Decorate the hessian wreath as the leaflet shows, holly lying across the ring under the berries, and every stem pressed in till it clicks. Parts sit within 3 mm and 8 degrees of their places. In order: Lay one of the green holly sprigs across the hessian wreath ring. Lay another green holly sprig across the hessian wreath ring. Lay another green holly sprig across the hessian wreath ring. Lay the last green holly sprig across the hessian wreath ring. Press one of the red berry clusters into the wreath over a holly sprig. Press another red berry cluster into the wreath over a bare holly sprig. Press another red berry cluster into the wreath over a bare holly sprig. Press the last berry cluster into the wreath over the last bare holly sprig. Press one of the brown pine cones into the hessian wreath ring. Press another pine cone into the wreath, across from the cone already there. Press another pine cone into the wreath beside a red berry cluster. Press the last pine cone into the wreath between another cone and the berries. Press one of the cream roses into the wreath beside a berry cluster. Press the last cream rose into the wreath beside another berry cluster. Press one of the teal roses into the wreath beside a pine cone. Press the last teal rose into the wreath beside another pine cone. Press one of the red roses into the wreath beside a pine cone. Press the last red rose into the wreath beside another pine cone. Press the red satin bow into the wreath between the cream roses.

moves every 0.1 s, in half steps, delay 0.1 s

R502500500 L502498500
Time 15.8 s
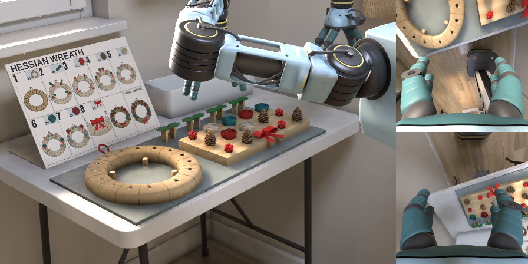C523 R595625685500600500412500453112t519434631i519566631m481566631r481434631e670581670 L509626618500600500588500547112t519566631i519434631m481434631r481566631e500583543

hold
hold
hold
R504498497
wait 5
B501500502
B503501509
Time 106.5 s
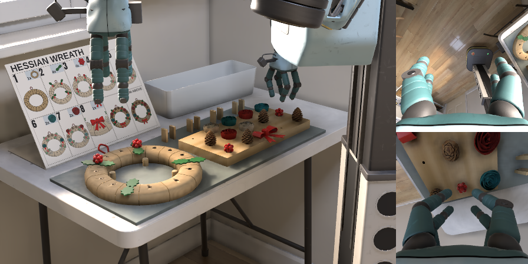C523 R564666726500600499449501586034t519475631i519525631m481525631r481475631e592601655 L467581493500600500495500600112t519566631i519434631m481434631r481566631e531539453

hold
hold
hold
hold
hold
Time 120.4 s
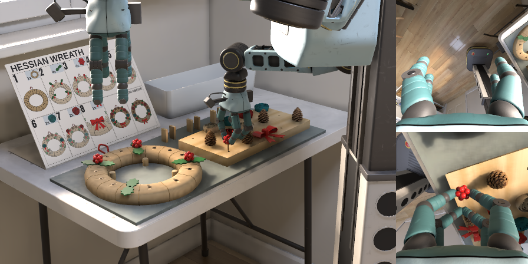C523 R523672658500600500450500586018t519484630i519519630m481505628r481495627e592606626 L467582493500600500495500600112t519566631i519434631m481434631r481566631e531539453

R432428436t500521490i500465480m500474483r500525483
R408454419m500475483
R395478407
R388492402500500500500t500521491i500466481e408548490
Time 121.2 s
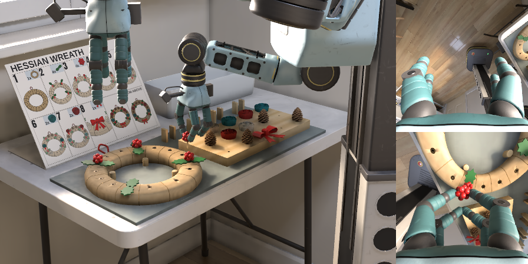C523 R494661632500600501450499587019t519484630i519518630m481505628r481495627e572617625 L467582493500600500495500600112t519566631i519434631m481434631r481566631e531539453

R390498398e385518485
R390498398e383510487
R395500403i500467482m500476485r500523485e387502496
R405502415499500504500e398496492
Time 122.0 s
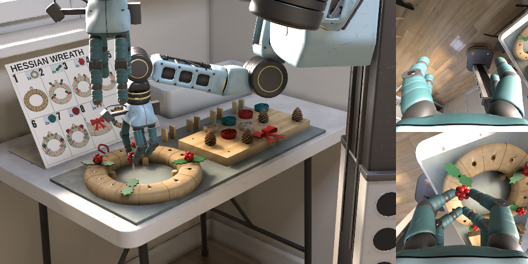C523 R464662604499600503450497587019t519484630i519518630m481505628r481495628e539619620 L467582493500600500495500600112t519566631i519434631m481434631r481566631e531539452

Rt499519492m500477485
hold
hold
Rt500519492
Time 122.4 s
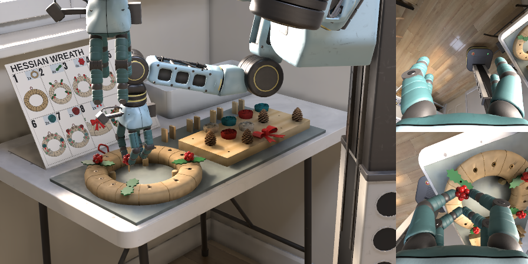C523 R462662602498600503450497587019t518484630i519518630m481505628r481495628e536619621 L467582493500600500495500600112t519566631i519434631m481434631r481566631e531539452

R502502502
R502512500
R502524500498500500500
R502532500498500502500
R502538502
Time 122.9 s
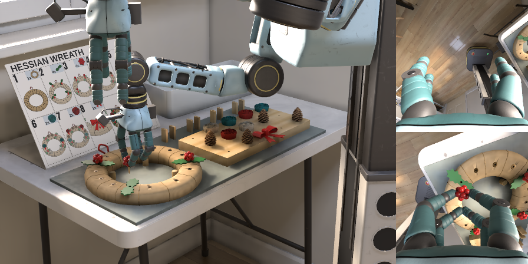C523 R462664602499600502450497587019t518484630i519518630m481505628r481495628e537619621 L467582493500600500495500600112t519566631i519434631m481434631r481566631e531539452

R502536502
R502534502
R502530502
R502528502
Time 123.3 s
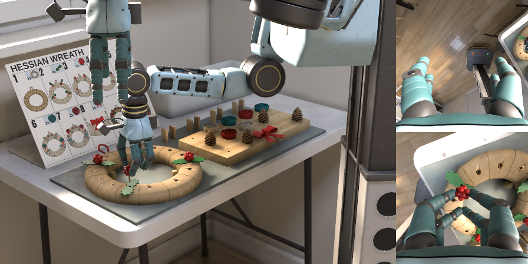C523 R462670602498600502450497587019t518484630i519518630m481505628r481495628e538619621 L467582493500600500495500600112t519566631i519434631m481434631r481566631e531539452

R502530502
R502530502
R502530502
R502528502
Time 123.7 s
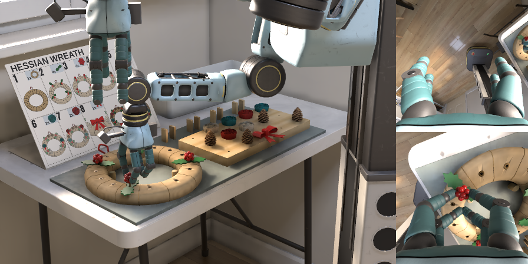C523 R463674602498600502450497587019t518484630i519518630m481505628r481495628e538619621 L467582493500600500495500600112t519566631i519434631m481434631r481566631e531539452

R500526502
R502524502
R502524502
R502522502t500520491i500468483
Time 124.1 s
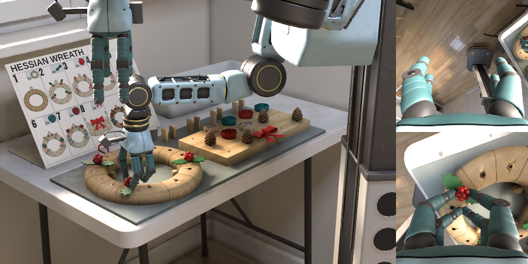C523 R462677602496600502450497587018t518484630i519518630m481505628r481495628e538619621 L468581493500600500495500600112t519566631i519434631m481434631r481566631e531539453

Rt500521490i500467482m500475483r500524484
Rt500522490i500465481m500474482r500525483
Rt500522489i500463480m500473481r500527481
Rt501523489i500463479m500472480r500528480
R500514502i500462479
R500504502i500462478m500472479
R500498502t500512495i500479492m500484491r500515491
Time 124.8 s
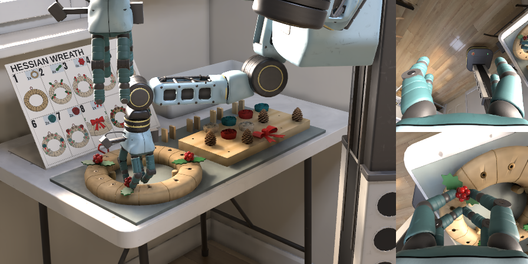C523 R463677602495600501450497587018t519485629i519519630m481505628r481496627e538619621 L468581493500600500495500600112t519566631i519434631m481434631r481566631e531539453

R500496502t499500500i500500499m500500501r500499500
R500494502t499498500i500502500m500502500r500498500
R500492502t500497500i500504500m500504500r500496500
R502484502
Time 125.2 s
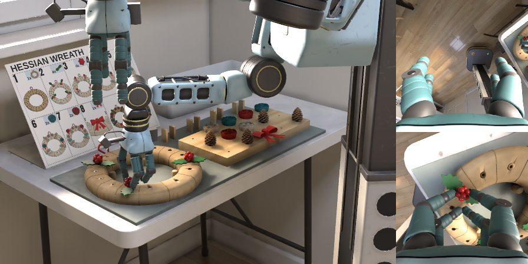C523 R462677602497600502450497587022t518482629i519521630m481507629r481493628e538619621 L467582493500600500495500600112t519566631i519434631m481434631r481566631e531539453

R502474502
R510458508500504500500i500499500
R522444518500510500500i500497500m500508501r500492501
R544442538498518498500t500493501i500504501m500516502r500484502
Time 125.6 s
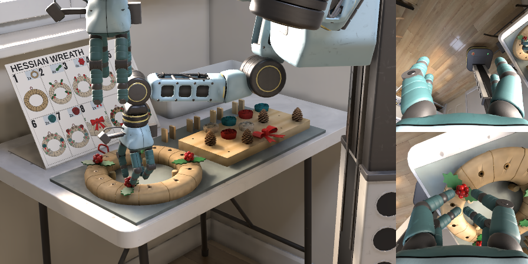C523 R463673602497600502450497587026t518481629i519523630m481510628r481491628e538619621 L467582493500600500495500600112t519566631i519434631m481434631r481566631e531539452

R572456563498528498500m500516502r500484503
R595474585500534498500t500493502i500506501m500512502r500488502e591508526
R609490596500538498500r500493501
R614496599500538498500
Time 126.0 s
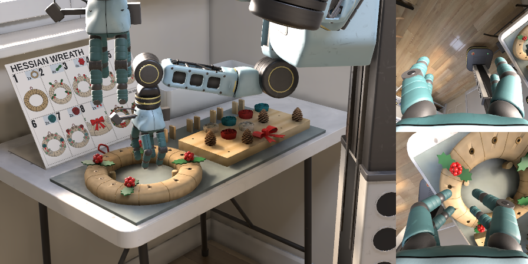C523 R472666610497600501462498592036t518474630i519526631m481524630r481476630e548621623 L467582493500600500495500600112t519566631i519434631m481434631r481566631e531539452

R616500601500540498500t500499500m500502500
R614500601502540498500
R614502601502540498500
R614502601501538496500
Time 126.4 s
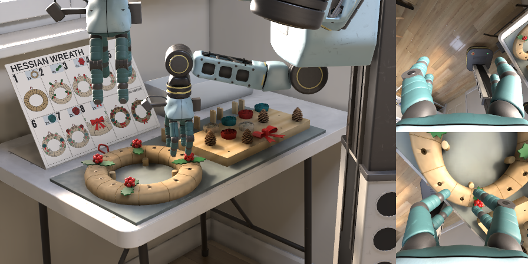C523 R489665626498600500482499598039t518472631i519527631m481528631r481473631e567619626 L467582493500600500495500600112t519566631i519434631m481434631r481566631e531539453

R616502601499538496500
R617500603500538498500e592452500
R616500601500540498500e587448495
R614500601502540498500
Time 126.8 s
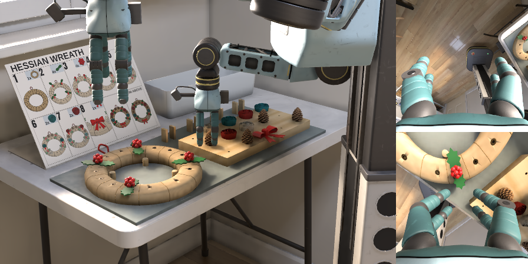C523 R507665641499600500503500600039t518472631i519528631m481528631r481473631e583612627 L467582493500600500495500600112t519566631i519434631m481434631r481566631e531539453

R614502601502538498500
R609502596502538498500e558450496
R599506586500538498500e553452512
R579506570500536498500e541462512
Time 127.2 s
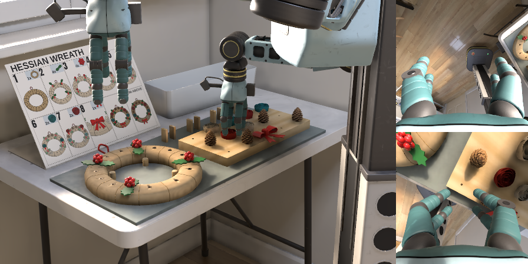C523 R525665657499600500525500597040t518472631i519528631m481528631r481473631e594604625 L467582493500600500495500600112t519566631i519434631m481434631r481566631e531539453

R560508553500530500500
R540508535502522500500
hold
R510502508
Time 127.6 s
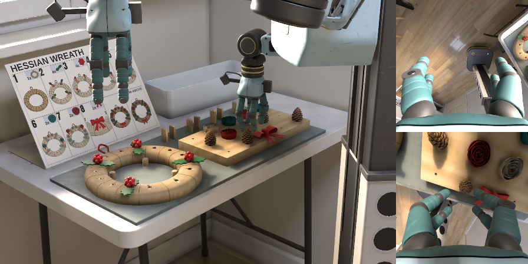C523 R536667667499600500543501591040t518472631i519528631m481528631r481473631e600599626 L467581493500600500495500600112t519566631i519434631m481434631r481566631e531539453

hold
hold
hold
R502514502
R502526502
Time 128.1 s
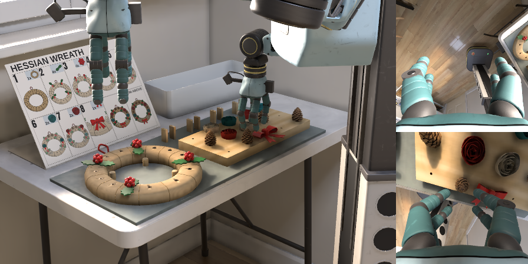C523 R537667668500600500544500590040t518472631i519528631m481528631r481473631e600599626 L467582493500600500495500600112t519566631i519434631m481434631r481566631e531539453

R502538502
R502544502
R502544502
R502540500
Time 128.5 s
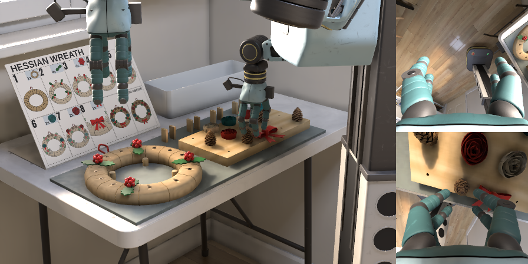C523 R537672668500600500544500590040t518472631i519528631m481528631r481473631e599600626 L467582493500600500495500600112t519566631i519434631m481434631r481566631e531539453

R502530500
R500522500t500506500i500495500m500494500r500505500
R500514500t500510500m500490500r500509500
R500508502t500505500i500495500m500495500r500504500
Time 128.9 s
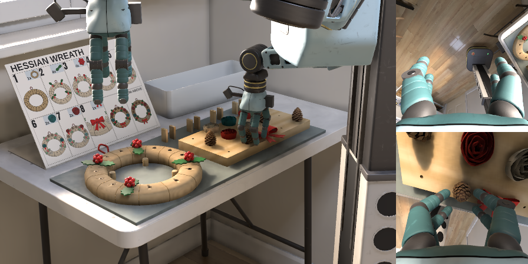C523 R537677668500600500544500590038t518473631i519527631m481527631r481473631e597601626 L467582493500600500495500600112t519566631i519434631m481434631r481566631e531539453

R502504502t500505500i500495500m500495500r500504500
Rt500501500i500498500m500499500r500501500
Rt500514495i500480493m500481493r500519493
Rt500525489i500464482m500466482r500534483
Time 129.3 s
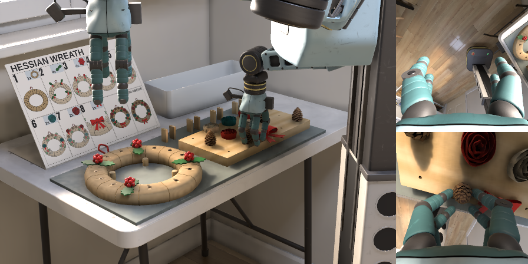C523 R537678668500600500544500590030t518478631i519524631m481520631r481479631e597601626 L467582493500600500495500600112t519566631i519434631m481434631r481566631e531539453

Rt500529485i500458475m500462476r500537477
Rt500526488i500462479m500479486r500521487
Rt500521491i500467484m500486492r500514492
R500496502t500519492i500470486m500488493r500512494
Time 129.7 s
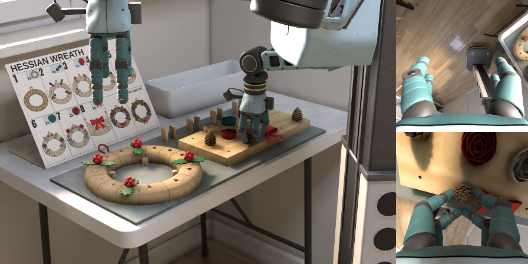C523 R537678668500600500544500590026t518481630i519523631m481505625r481495625e597601626 L467582493500600500495500600112t519566631i519434631m481434631r481566631e531539453

R500490502t500518493i500471487m500489494r500510495
R500478502t500517494i500472488m500490495r500510495
R502460500t500516494i500473488m500491495r500509495
R500438500i500474489m500491496r500509496
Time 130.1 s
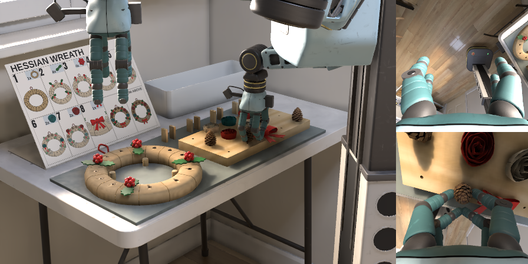C523 R537676668500600500544500590027t518480630i519523631m481505626r481494626e597601626 L467582493500600500495500600112t519566631i519434631m481434631r481566631e531539453

R484424491t500516494m500492496r500508496
R458418476t500515495i500475490e494508509
R428430457m500493496r500507497e473530516
R405454442i500476490
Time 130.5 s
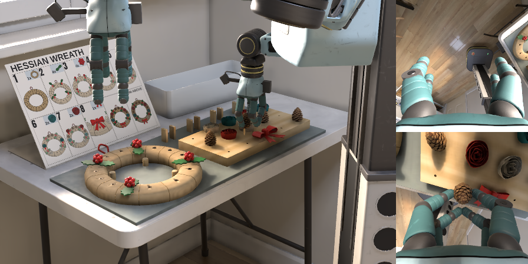C523 R534665666500600501544500590027t518480630i519523631m481505626r481494626e599600625 L467582493500600500495500600112t519566631i519434631m481434631r481566631e531539453

R388478433t500514495r500506497
R382492430i500477491m500494497
R379496429
R381498426
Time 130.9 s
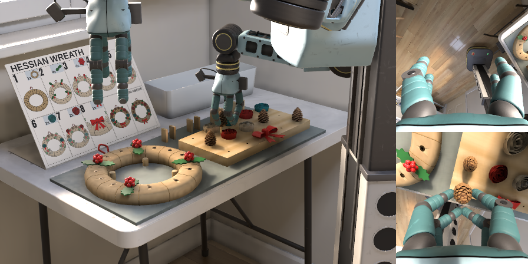C523 R516661655500600501544499590027t518480630i519523631m481505626r481494626e589608627 L467582493500600500495500600112t519566631i519434631m481434631r481566631e531539453

R381498426500500500500e394550501
R381498428e391542498
R381498428e389534494
R381498428
